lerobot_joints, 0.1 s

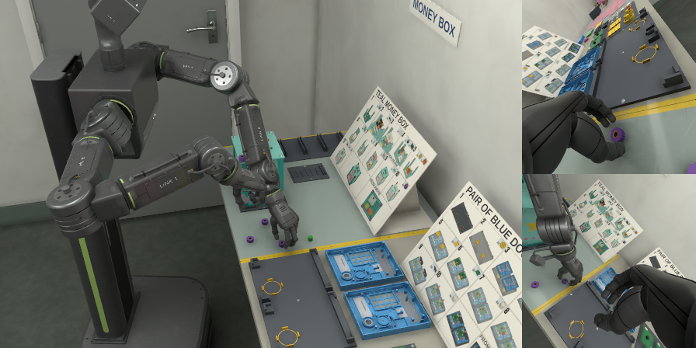R joints 117 91 -107 124 92 -62 5, 433 -329 258, 0 0 -100, 88 48 0, 22, tips 13 21 105, 20 56 105, 5 56 105, -8 34 55, -18 33 50. L joints 95 -21 -141 66 72 -18 71, 511 -195 20, -1 0 -100, -70 71 0, 31, tips 13 -18 104, 20 -60 105, 5 -61 105, -8 -34 56, -18 -32 50. Torso joints 730. Base. Camera 523 -1386 1092, -5 82 -58, 100 5 -2
{"right_j1.pos": 117.4, "right_j2.pos": 90.9, "right_j3.pos": -107.1, "right_j4.pos": 123.5, "right_j5.pos": 92.3, "right_j6.pos": -61.8, "right_j7.pos": 5.1, "right_grip.pos": 28, "right_thumb_x.pos": 12.7, "right_thumb_y.pos": 21.4, "right_thumb_z.pos": 104.6, "right_index_x.pos": 19.5, "right_index_y.pos": 56.2, "right_index_z.pos": 105.1, "right_middle_x.pos": 5.4, "right_middle_y.pos": 56.5, "right_middle_z.pos": 105.2, "right_ring_x.pos": -8.0, "right_ring_y.pos": 34.0, "right_ring_z.pos": 55.2, "right_little_x.pos": -18.2, "right_little_y.pos": 33.0, "right_little_z.pos": 50.1, "left_j1.pos": 94.9, "left_j2.pos": -20.7, "left_j3.pos": -141.5, "left_j4.pos": 65.6, "left_j5.pos": 72.1, "left_j6.pos": -18.4, "left_j7.pos": 70.9, "left_grip.pos": 38, "left_thumb_x.pos": 12.9, "left_thumb_y.pos": -17.7, "left_thumb_z.pos": 104.4, "left_index_x.pos": 19.8, "left_index_y.pos": -60.5, "left_index_z.pos": 105.4, "left_middle_x.pos": 5.4, "left_middle_y.pos": -61.3, "left_middle_z.pos": 105.0, "left_ring_x.pos": -8.1, "left_ring_y.pos": -33.9, "left_ring_z.pos": 55.7, "left_little_x.pos": -18.2, "left_little_y.pos": -32.4, "left_little_z.pos": 49.8, "t1.pos": 729.7, "forward.pos": 0.0, "left.pos": 0.0, "turn_left.pos": 0.0}

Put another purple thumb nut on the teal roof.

{"right_j1.pos": 117.3, "right_j2.pos": 90.9, "right_j3.pos": -107.1, "right_j4.pos": 123.5, "right_j5.pos": 92.3, "right_j6.pos": -61.8, "right_j7.pos": 5.1, "right_grip.pos": 28, "right_thumb_x.pos": 12.8, "right_thumb_y.pos": 21.2, "right_thumb_z.pos": 104.6, "right_index_x.pos": 19.5, "right_index_y.pos": 56.2, "right_index_z.pos": 105.1, "right_middle_x.pos": 5.3, "right_middle_y.pos": 56.5, "right_middle_z.pos": 105.1, "right_ring_x.pos": -8.1, "right_ring_y.pos": 33.4, "right_ring_z.pos": 55.2, "right_little_x.pos": -18.1, "right_little_y.pos": 33.0, "right_little_z.pos": 50.2, "left_j1.pos": 92.1, "left_j2.pos": -20.1, "left_j3.pos": -140.4, "left_j4.pos": 63.9, "left_j5.pos": 70.1, "left_j6.pos": -19.4, "left_j7.pos": 70.2, "left_grip.pos": 38, "left_thumb_x.pos": 13.1, "left_thumb_y.pos": -18.3, "left_thumb_z.pos": 104.5, "left_index_x.pos": 20.0, "left_index_y.pos": -59.9, "left_index_z.pos": 105.4, "left_middle_x.pos": 5.4, "left_middle_y.pos": -61.4, "left_middle_z.pos": 105.0, "left_ring_x.pos": -8.1, "left_ring_y.pos": -33.9, "left_ring_z.pos": 55.9, "left_little_x.pos": -18.0, "left_little_y.pos": -32.4, "left_little_z.pos": 49.8, "t1.pos": 730.1, "forward.pos": 0.1, "left.pos": -0.1, "turn_left.pos": 0.0}
